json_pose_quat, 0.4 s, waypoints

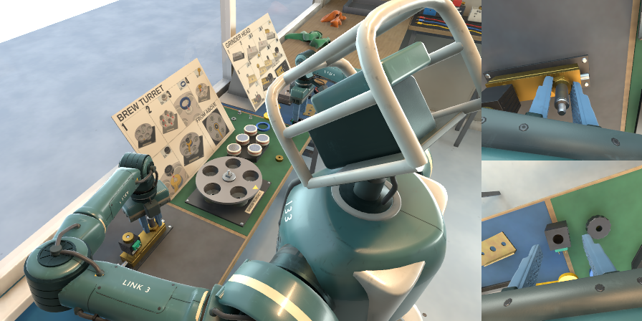R 441 -593 72, 0 0 -100, -10 100 0, 58. L 495 91 49, 1 0 -100, -23 -97 0, 26. Base. Camera -30 390 761, 46 -60 -66, -79 -61 0
{"right": {"position": [0.441, -0.593, 0.072], "rotation": [0.000, 0.049, -0.999, 0.000], "gripper": 0.058}, "left": {"position": [0.495, 0.091, 0.049], "rotation": [0.000, -0.993, 0.115, -0.003], "gripper": 0.026}, "base": [0.000, 0.000, 0.000]}

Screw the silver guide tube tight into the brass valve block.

{"right": {"position": [0.441, -0.592, 0.072], "rotation": [0.001, 0.050, -0.999, 0.001]}, "left": {"rotation": [0.007, -0.970, 0.245, -0.001], "gripper": 0.018}, "base": [0.000, 0.001, 0.000]}
